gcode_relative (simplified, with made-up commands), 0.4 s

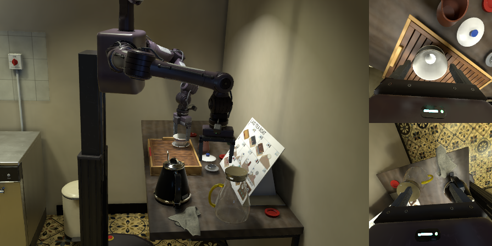R 475 -449 1115, 0 0 -100, -100 1 0, 98. L 328 185 962, 0 0 -100, 63 -77 0, 102. Base. Camera 379 -1665 1640, -2 95 -31, 100 4 6

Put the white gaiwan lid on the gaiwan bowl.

T1 G91 G1 X-0.4 Y0.0 Z0.2
T2 G91 G1 X59.7 Y-18.0 Z20.9 A0.0 B0.0 C0.0 S57.8
